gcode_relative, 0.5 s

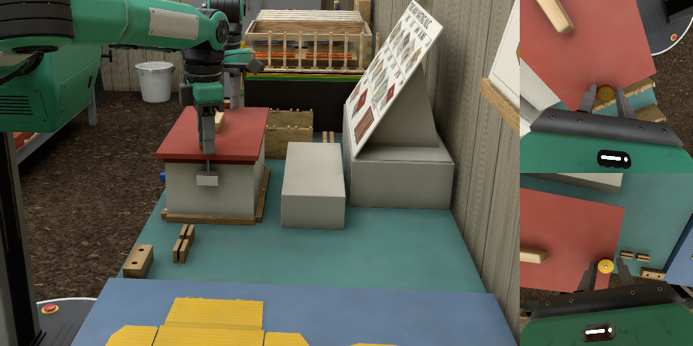R 459 -240 945, 0 0 -100, 34 -94 0, 37. L 459 58 945, -1 0 -100, -78 62 1, 37. Base. Camera 652 -1400 1344, -8 93 -36, 100 8 0

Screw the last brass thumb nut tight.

T1 G91 G1 X0.5 Y-0.2 Z0.3 A-0.5 B0.0 C62.4 S37.3
T2 G91 G1 X-0.7 Y-0.3 Z-0.2 A-0.1 B-0.7 C62.4 S37.0
